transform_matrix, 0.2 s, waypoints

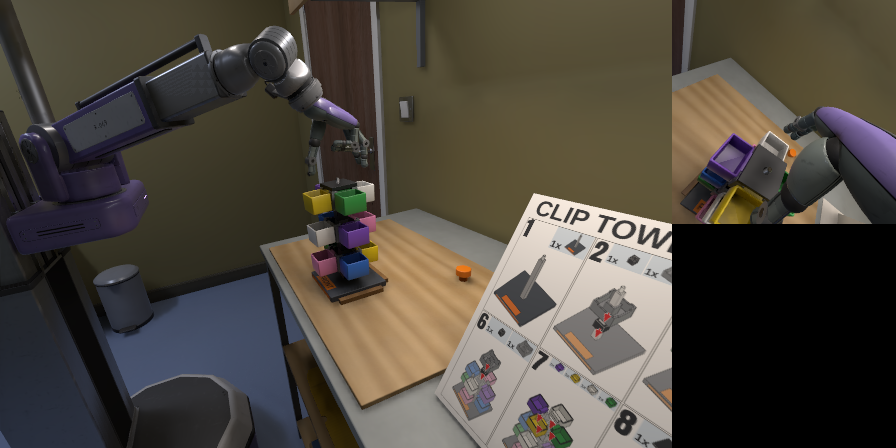R 590 -397 280, -2 2 -100, 100 7 -2, 93, tips 15 -10 122, 24 103 119, 6 105 123, -9 31 79, -18 32 70. Base. Camera 342 -1018 395, 33 88 -34, 92 -38 -10
matrix: -0.071 0.997 -0.019 0.590 0.997 0.071 0.018 -0.397 0.019 -0.018 -1.000 0.280; gripper: 0.093; thumb: 0.015 -0.010 0.122; index: 0.024 0.103 0.119; middle: 0.006 0.105 0.123; ring: -0.009 0.031 0.079; little: -0.018 0.032 0.070
base: 0.000 0.000 0.000

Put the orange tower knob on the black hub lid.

matrix: -0.073 0.997 -0.019 0.589 0.997 0.073 0.018 -0.398 0.020 -0.018 -1.000 0.280; thumb: 0.015 -0.009 0.122; index: 0.023 0.103 0.119; middle: 0.006 0.105 0.122; ring: -0.008 0.031 0.077; little: -0.017 0.032 0.071
base: -0.012 -0.044 0.000
